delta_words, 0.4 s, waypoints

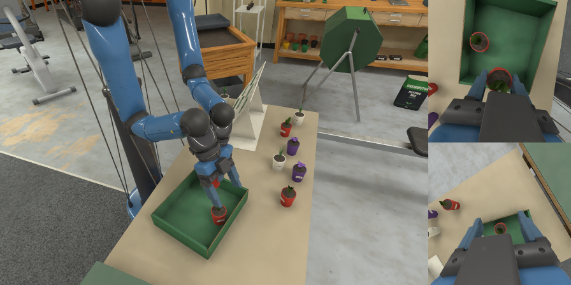R 22 554 425, 35 89 -30, -65 0 -76, 78. L -19 635 570, -15 96 -24, -84 0 53, 52. Base. Camera 1573, -2 65 76, 100 3 0

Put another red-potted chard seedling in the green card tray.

R left 1 up 1 L down 30 near 1 close 1 B500500500
